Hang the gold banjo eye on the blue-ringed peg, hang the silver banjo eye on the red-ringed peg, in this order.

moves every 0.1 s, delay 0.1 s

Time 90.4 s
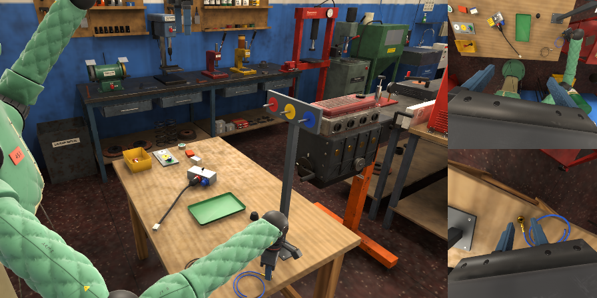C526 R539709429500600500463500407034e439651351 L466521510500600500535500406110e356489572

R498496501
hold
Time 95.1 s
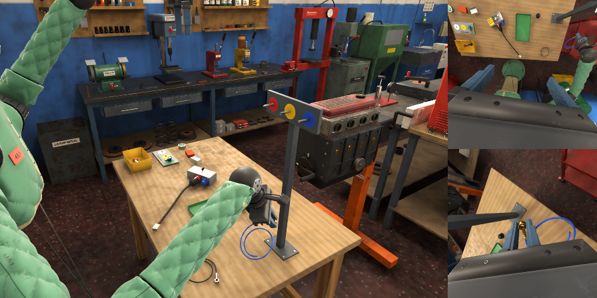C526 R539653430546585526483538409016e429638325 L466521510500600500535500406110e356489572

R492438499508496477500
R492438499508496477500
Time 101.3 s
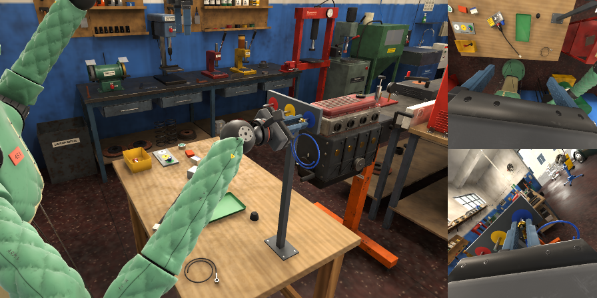C526 R556573443586500551544550425016e436635333 L466521510500600500535500406110e356489572

R503498504
R503498504
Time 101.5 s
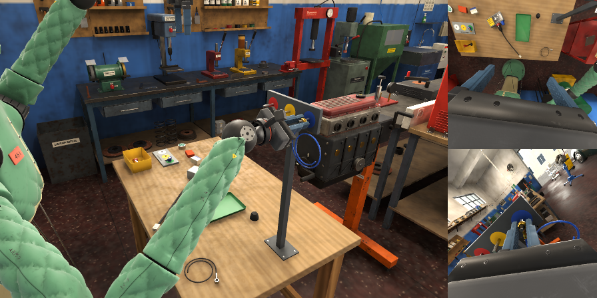C526 R557573444586500551544550425016e437635334 L466521510500600500535500406110e356489572

R504498504
R504498504
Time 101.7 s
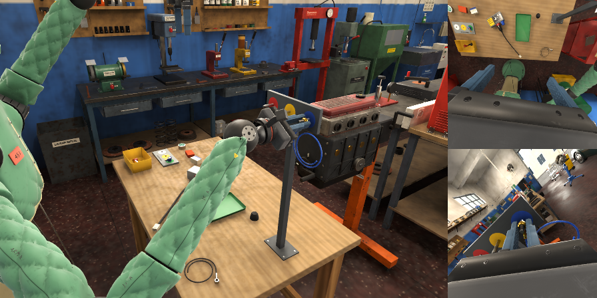C526 R558573444586500551544550425016e437635335 L466521510500600500535500406110e356489572

R502498503
hold
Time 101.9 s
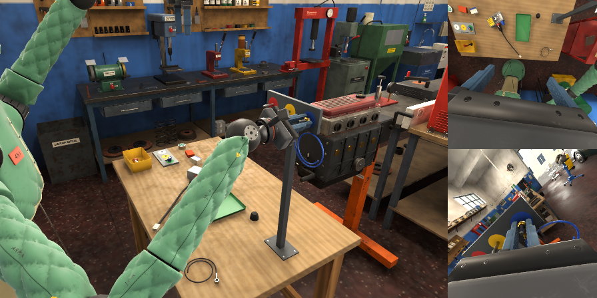C526 R559573445586500551544550425016e438635336 L466521510500600500535500406110e356489572

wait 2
R498498501500500500517
hold
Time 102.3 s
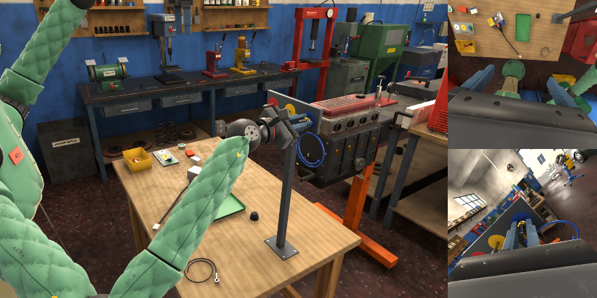C526 R559573445586500551544550425016e438635336 L466521510500600500535500406110e356489572

hold
hold
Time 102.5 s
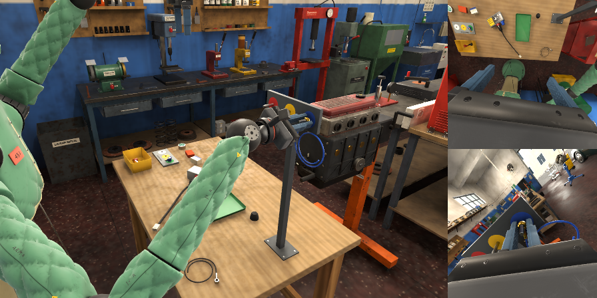C526 R559573445586500551544550425029e438635336 L466521510500600500535500406110e356489572

hold
hold
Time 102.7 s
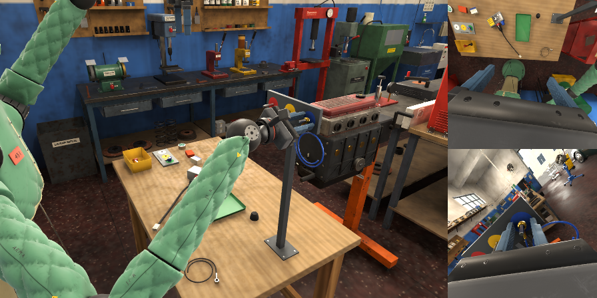C526 R559573445586500551544550425033e438635336 L466521510500600500535500406110e356489572

hold
hold
R491498497
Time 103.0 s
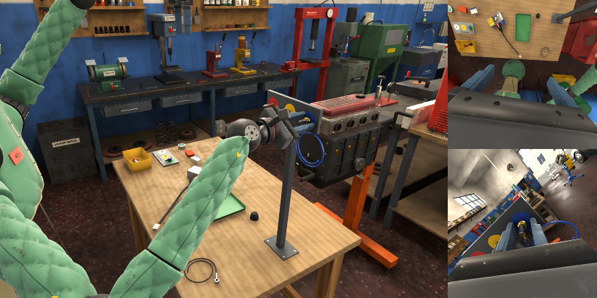C526 R559573445586500551544550425033e438635336 L466521510500600500535500406110e356489572

R483498492
R473497486
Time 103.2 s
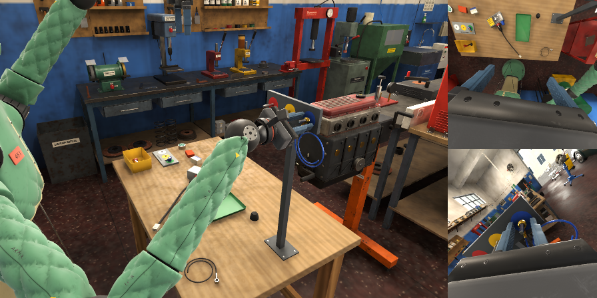C526 R558573444586500550544550425033e438635335 L466521510500600500535500406110e356489572

R466498482
R458502477501500502500e476501469
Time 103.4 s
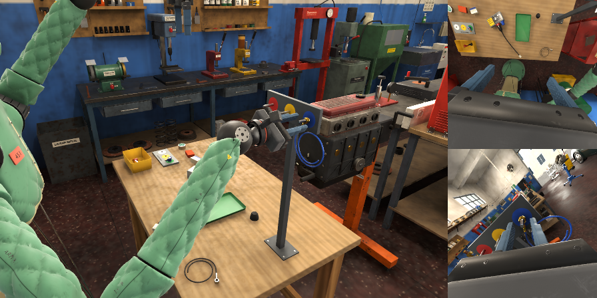C526 R552573441586500550544550425033e435635331 L466521510500600500535500406110e356489572

R453509475501500505500e472500466
R456524480503500512500
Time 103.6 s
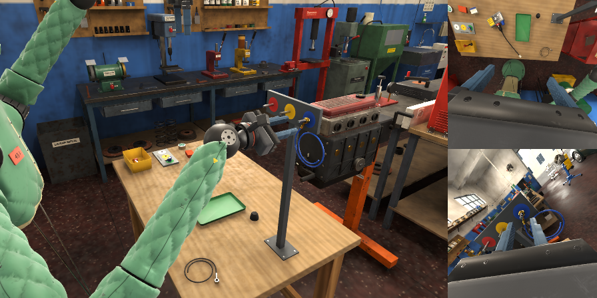C526 R543574436586501550543552426033e430634324 L466521510500600500535500406110e356489572

R464538488505501520500
R472548494506502525500
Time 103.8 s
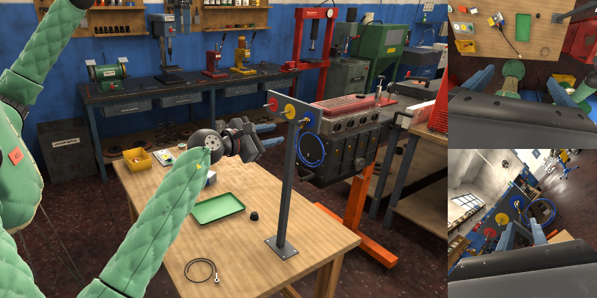C526 R537578433586505550540555426033e423634316 L466521510500600500535500406110e356489572

R477552498506504527500
R479554499506505529500
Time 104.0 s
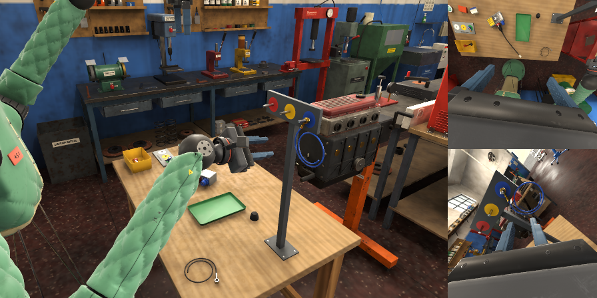C526 R530590431584521549525566429033e419633312 L466521510500600500535500406110e356489572

R479552499505506528500
R478551498505508528500e499510504
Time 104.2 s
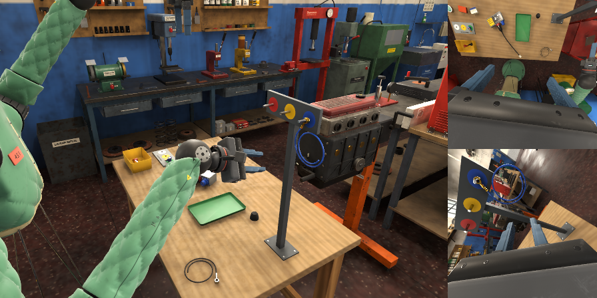C526 R526602431580536547508573432033e417633310 L466521510500600500535500406110e357489572

R478551498504510527500e501514507
R477553499504511527500
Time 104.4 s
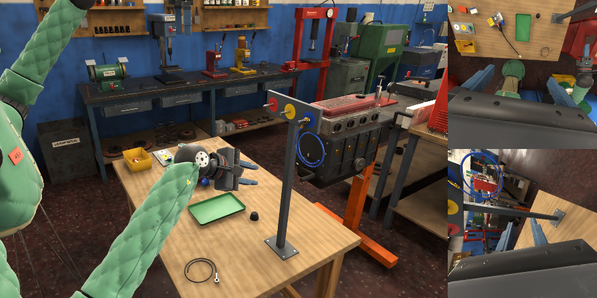C526 R522613430575549544489575435033e416634309 L466521510500600500535500406110e357489572

R478550498503512526500
R478551498502513526500
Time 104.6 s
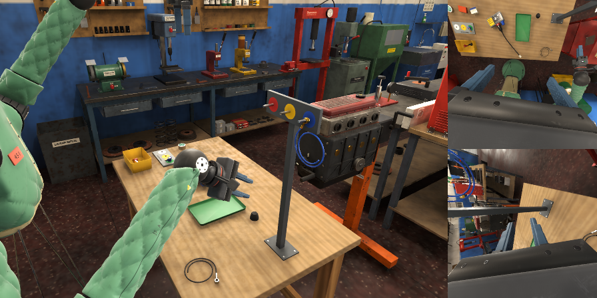C526 R517623429568561540471573438033e416637310 L466521510500600500535500406110e356489572

R477552498501514526500
R477551498500516525500
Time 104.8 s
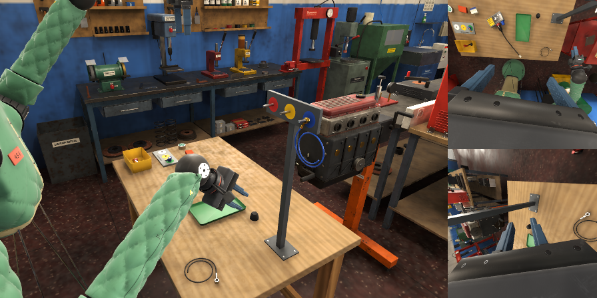C526 R513635429559573535451567443033e416639311 L466521510500600500535500406110e356489572

R477549497499516524500
R477549497498517523500
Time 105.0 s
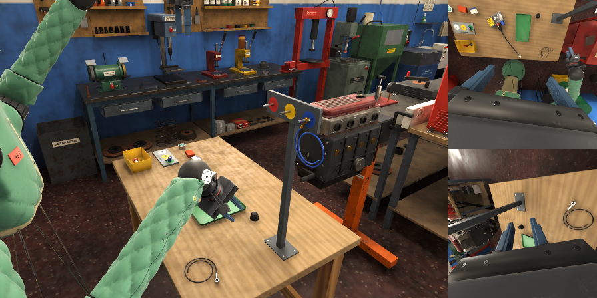C526 R510643428552580530439560448033e416641313 L466521510500600500535500406110e356489572

R478549497498518523500
R479550497496519522500
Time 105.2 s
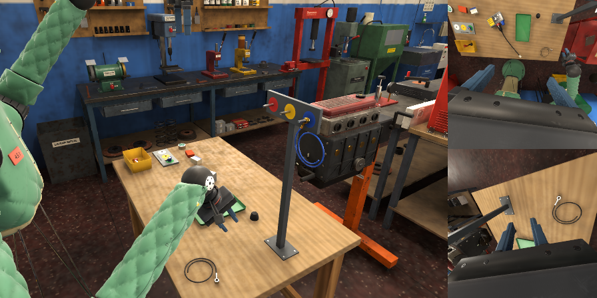C526 R505653428541588524424548456033e416644315 L466521510500600500535500406110e356489572

R480551497495519522500
R483550497493519520500
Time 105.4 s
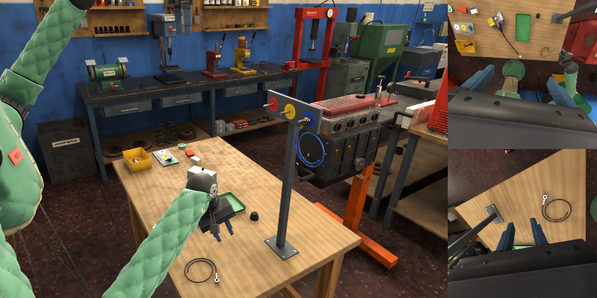C526 R501664427529594517412534466033e417648317 L466521510500600500535500406110e356489572

R485550497493519519500
R487552498493516516500e502527523
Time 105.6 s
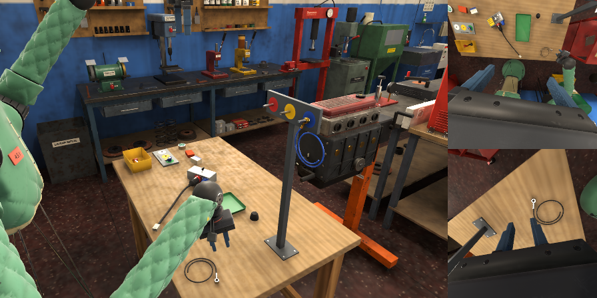C526 R497677426514599508403515481033e418652321 L466521510500600500535500406110e357489572

R490553498494513512500
R493550499496507507500
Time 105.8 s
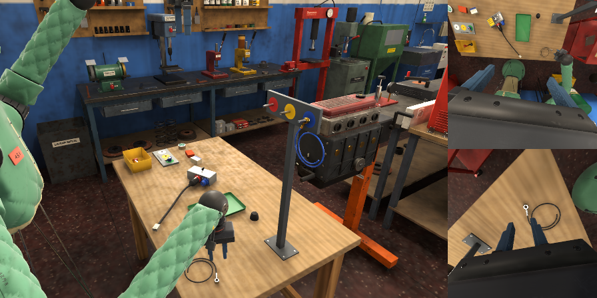C526 R495689426503600503400504491033e418657325 L466521510500600500535500406110e357489572

R496543499
R498533501
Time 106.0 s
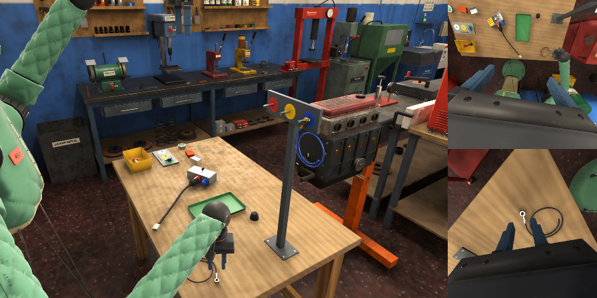C526 R494699425499600500400499496033e417661327 L466521510500600500535500406110e356489572

R498523501
R499512501
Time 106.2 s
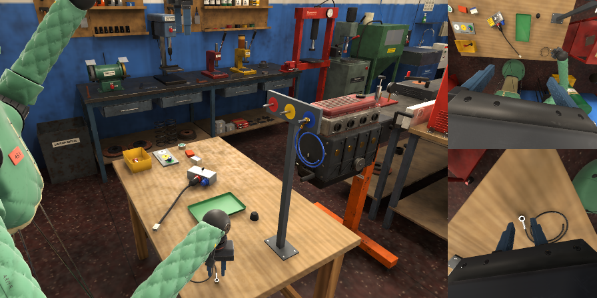C526 R494706425499600500400499495033e415663327 L466521510500600500535500406110e356489572

R499506500
R500502500
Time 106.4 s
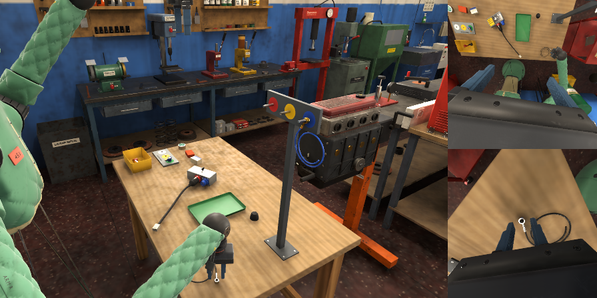C526 R494708425499600500400499495033e414664327 L466521510500600500535500406110e356489572

R499500500
hold
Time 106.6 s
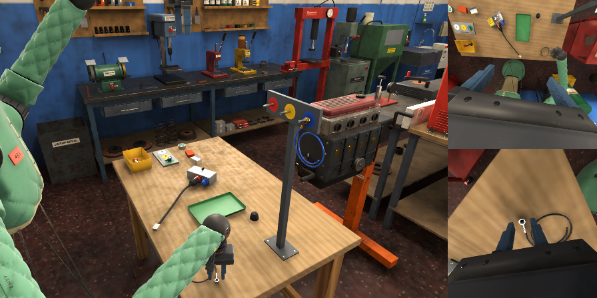C526 R494709425500600500400500495033e414665327 L466521510500600500535500406110e356489572

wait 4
R500498500
hold
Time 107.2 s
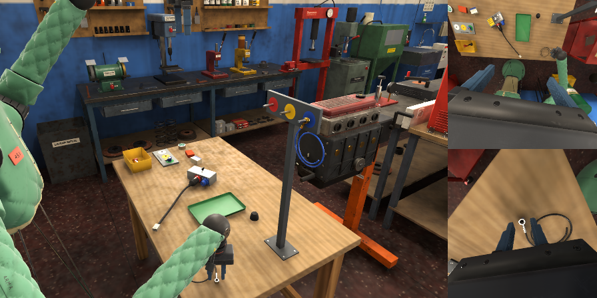C526 R494709425500600500400500495033e414665327 L466521510500600500535500406110e357489572

hold
R499498501
